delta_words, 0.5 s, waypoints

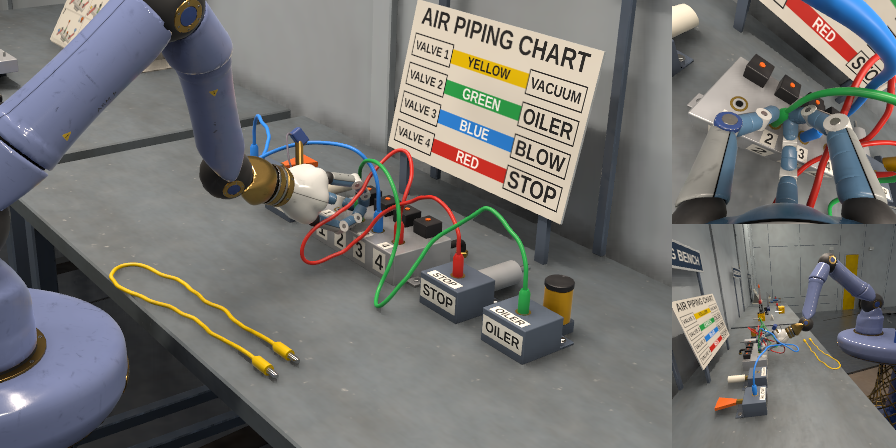R 40 640 1544, 74 42 53, 60 -6 -80, 8, tips 0 -14 145, 10 8 144, 0 9 142. Base. Camera 714, 1 40 92, 100 -1 0

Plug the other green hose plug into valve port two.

R left 15 up 7 near 12 tipnear 1 tipleft 1 open 34t500488501i518507503m474506505 B500500500
